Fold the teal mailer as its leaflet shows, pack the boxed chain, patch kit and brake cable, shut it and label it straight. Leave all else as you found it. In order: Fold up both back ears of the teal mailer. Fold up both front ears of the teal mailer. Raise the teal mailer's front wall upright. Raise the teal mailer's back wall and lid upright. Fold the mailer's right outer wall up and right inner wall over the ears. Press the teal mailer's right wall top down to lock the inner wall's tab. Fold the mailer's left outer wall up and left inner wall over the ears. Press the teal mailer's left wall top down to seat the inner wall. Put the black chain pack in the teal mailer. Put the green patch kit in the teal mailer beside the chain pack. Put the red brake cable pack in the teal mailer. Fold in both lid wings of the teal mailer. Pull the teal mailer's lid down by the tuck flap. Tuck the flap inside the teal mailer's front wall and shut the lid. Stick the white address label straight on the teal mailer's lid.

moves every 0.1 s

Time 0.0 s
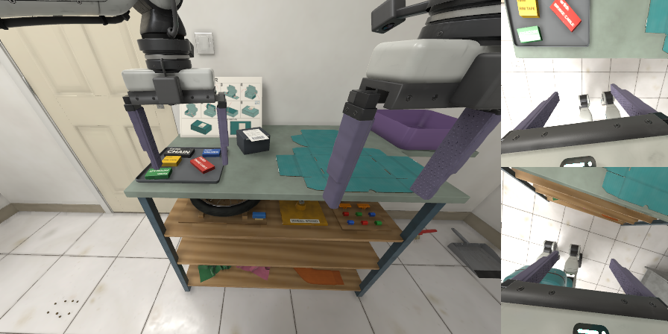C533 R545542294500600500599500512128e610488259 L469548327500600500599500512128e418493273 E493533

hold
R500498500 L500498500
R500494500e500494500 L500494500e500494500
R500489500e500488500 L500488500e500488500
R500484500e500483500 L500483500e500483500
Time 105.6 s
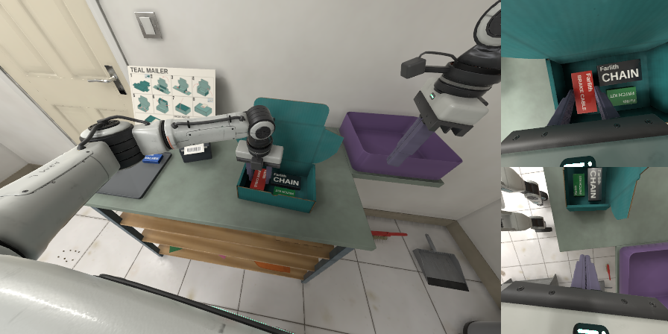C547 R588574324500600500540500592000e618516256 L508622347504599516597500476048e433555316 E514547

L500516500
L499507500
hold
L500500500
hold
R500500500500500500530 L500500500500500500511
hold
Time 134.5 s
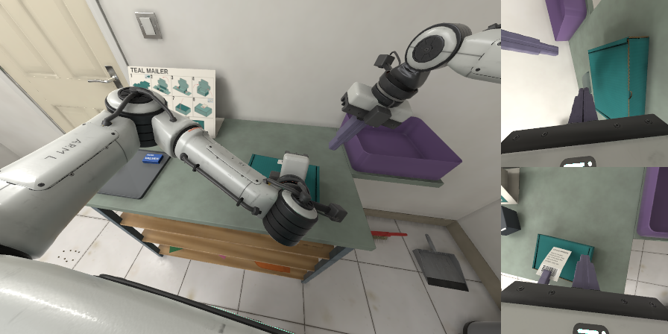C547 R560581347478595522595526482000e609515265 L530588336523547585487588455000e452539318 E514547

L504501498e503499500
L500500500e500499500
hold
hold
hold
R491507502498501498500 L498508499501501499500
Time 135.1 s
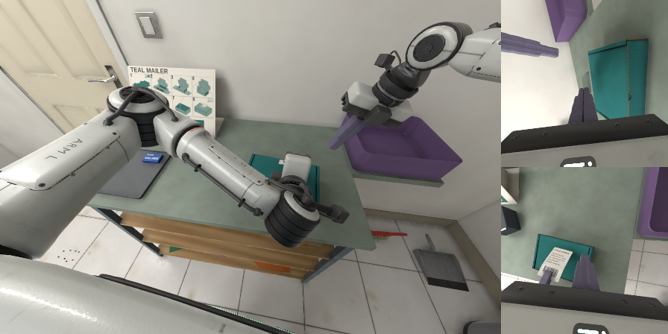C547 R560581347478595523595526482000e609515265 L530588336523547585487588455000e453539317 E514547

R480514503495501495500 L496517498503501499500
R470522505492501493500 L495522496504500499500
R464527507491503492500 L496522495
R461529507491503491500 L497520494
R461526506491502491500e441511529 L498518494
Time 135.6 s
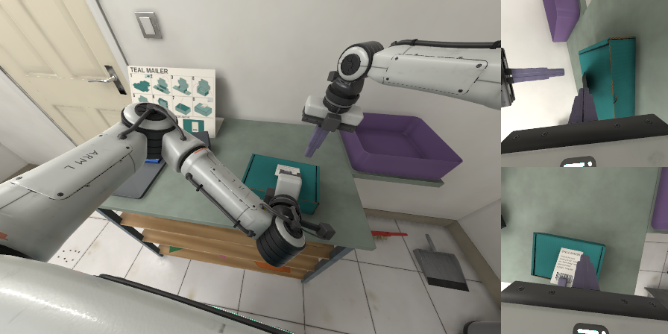C547 R543593350492599509597510476000e588518281 L528599334524542587488591459000e454547317 E514547

R468522505493502493500 L499517494500500500500
R477516504495502495500 L499514496
R489508502 L500508498
R496502501 L500503499500500500500
R500500500
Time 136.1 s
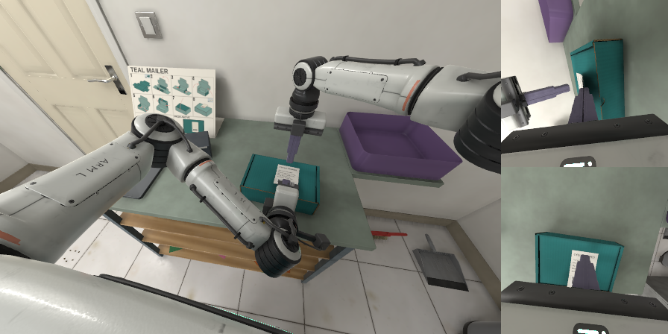C547 R533600351500600500596500473000e571523287 L528605332524542587489591459000e455551316 E514547

hold
R500501500
R500507501
R501514501
R501518501
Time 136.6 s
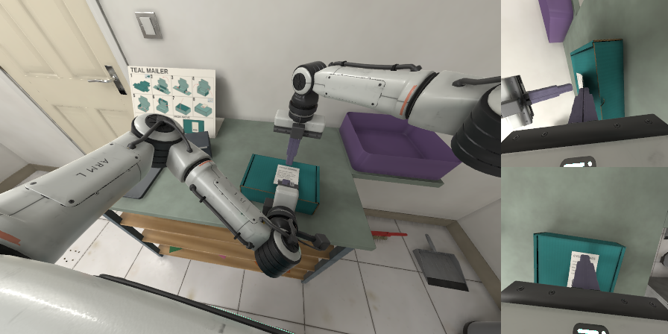C547 R533604352500600500596500473000e571525287 L528605332524542587489591459000e455551316 E514547

R500518501
R499515501
R500509500
R501504500
R501504500
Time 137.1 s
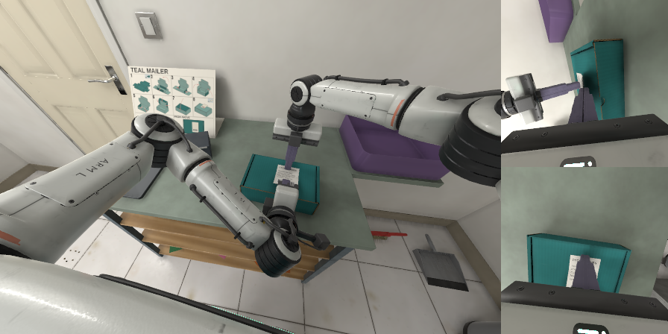C547 R533609352500600501596501473000e571529288 L528605332524542587489591459000e455551316 E514547

hold
hold
L500500500500500500512
hold
hold
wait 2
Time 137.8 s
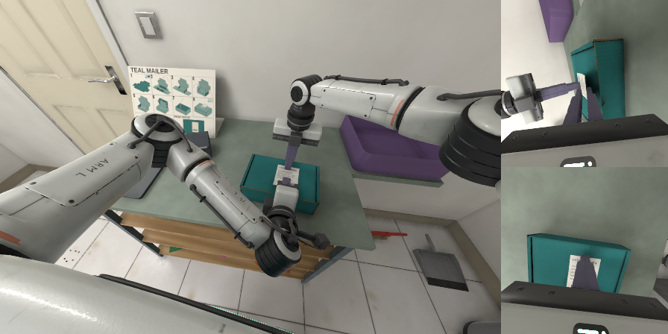C547 R533609352500600500596501473000e571529288 L528605332524542587489591460012e455551316 E514547

hold
hold
hold
L499499496
L496496487e505499499
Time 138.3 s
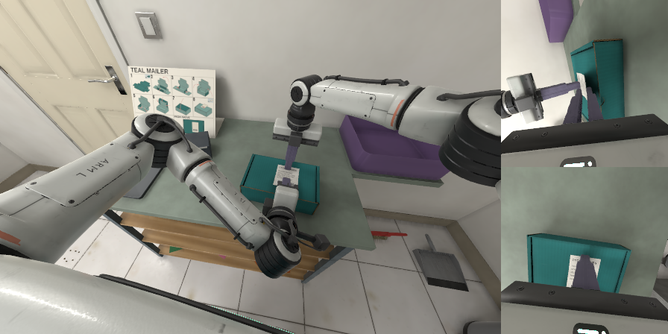C547 R533609352500600501596501473000e571529288 L528604331524542587488591460012e455551316 E514547

L490495486e501498500
L482497494e491497502
L475500502
L473503507
L479507507
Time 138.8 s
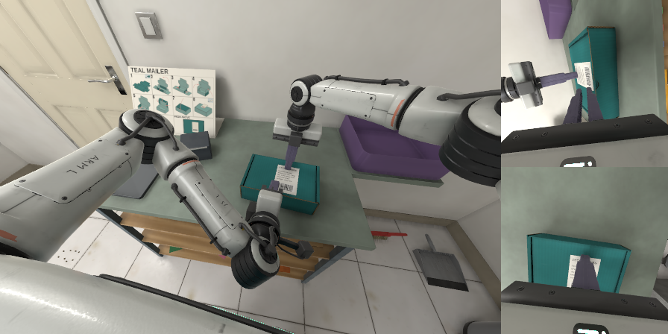C547 R533609352500600501596501473000e571529288 L517604329525542587489591459012e448549317 E514547

L490511504
R500504496 L497511502
R497505488e507492498 L500506501
R495505479e512491497
R493505475e513494497 L500504500
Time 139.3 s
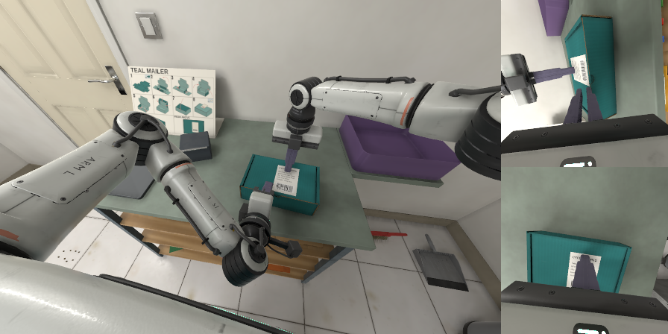C547 R532610349500600502596500473000e574525287 L514606330524541588489591460011e446551317 E514547

R493505474e511494497
R492506473e511495496
R492506474
R492506473
R492506473
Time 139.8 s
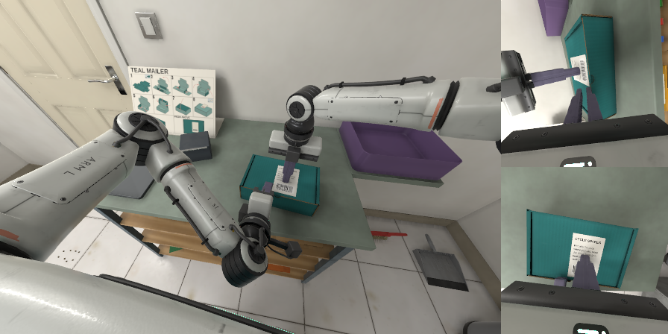C547 R529610337500600503596500473000e580521285 L514606329524541588489591460011e446551317 E514547

R493506474
R495506479
hold
R499505493
R499505495497500500500
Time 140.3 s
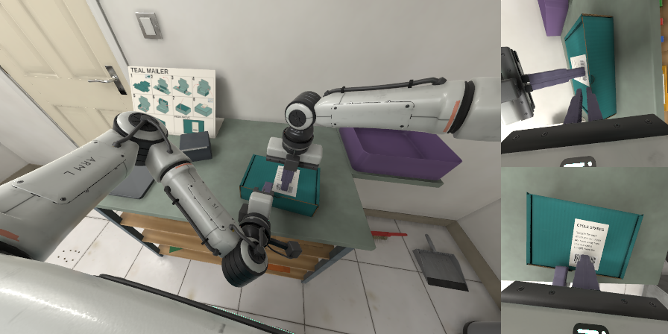C547 R527610331500600502596501473000e582520284 L514607329524542588489591460011e446551317 E514547

hold
hold
R500494496498500501540 L500497502497500501539
R501481497498500500540e502488496 L499489502494500502500
R511467499499500500540e508481492 L495480502491500502500
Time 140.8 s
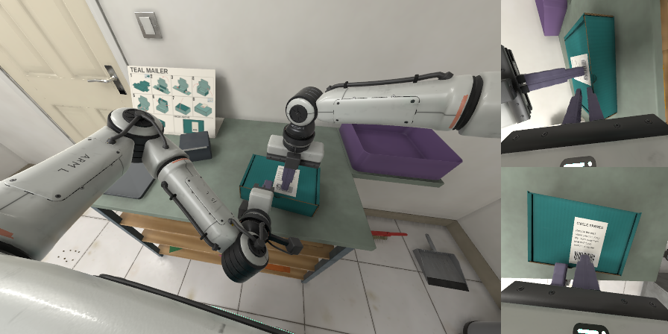C547 R527606329500600501596500473000e582517283 L514604330524546586487589456024e444548317 E514547

R521462497499500500540e518481487 L490475502489500503500
R534468495499500500540e527485483 L484478504487500504500
R543477493499500500528e533488479 L480482505487500503500
R546481492e534492477 L477484506487500503500
R547481491e532493475 L476485506487500504500
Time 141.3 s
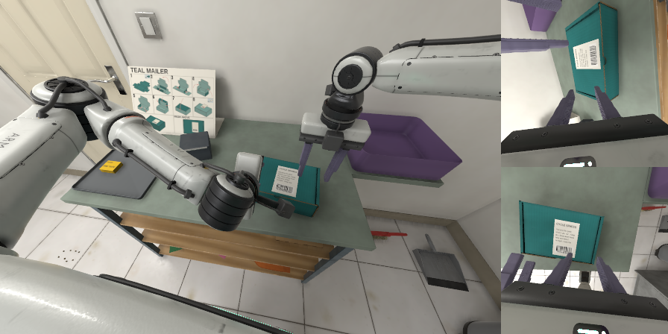C547 R546590327500600500596500473060e598510273 L504593332520566572482575436050e425534317 E514547

R547481491e529494475 L475486505487500504500
R545482492e526495475 L475486503488500503500
R537486494 L479488502490500503500
R527490496 L485491502492500502500
R514494498 L492496502495499501500
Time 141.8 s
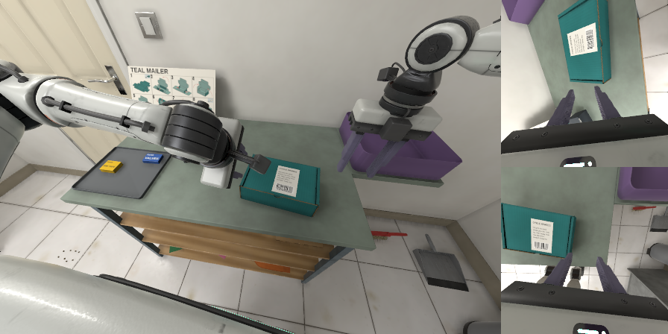C547 R568581323500600500596500473060e610508261 L492586334517581556478559422050e408527311 E514547

hold
hold
hold
hold
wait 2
L500501500
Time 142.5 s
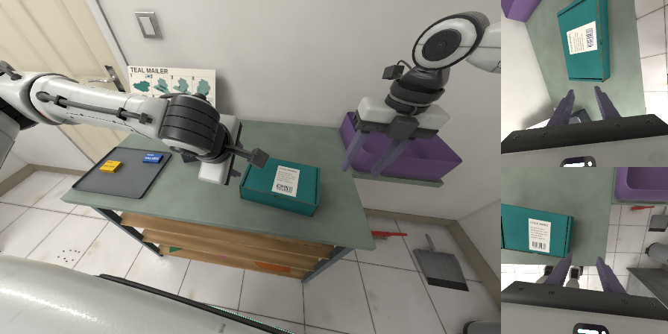C547 R569581323500600500596500473060e611508261 L492586334516582555478557421050e407527311 E514547

hold
hold
hold
hold
hold
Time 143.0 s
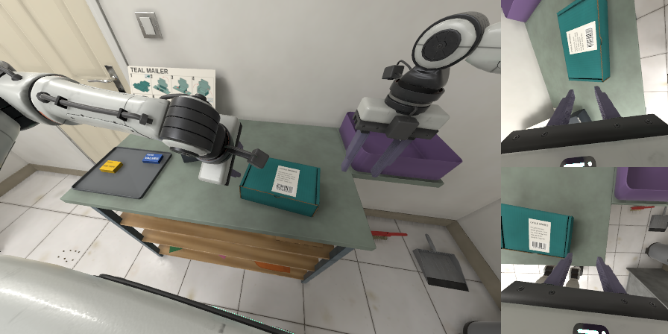C547 R569581323500600500596500473060e611508261 L492586334516582555478557421050e407527311 E514547

hold
hold
hold
hold
hold
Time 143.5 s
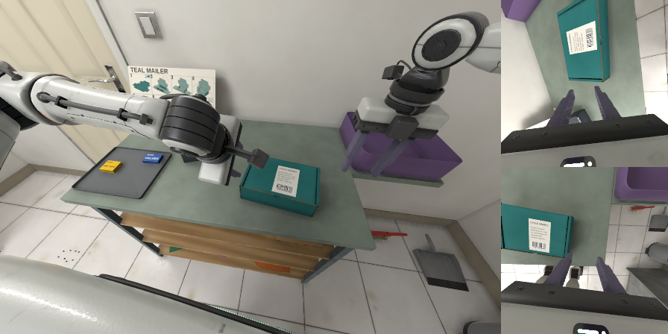C547 R569581323500600500596500473060e611508261 L492586334516582555478557421050e407527311 E514547

done
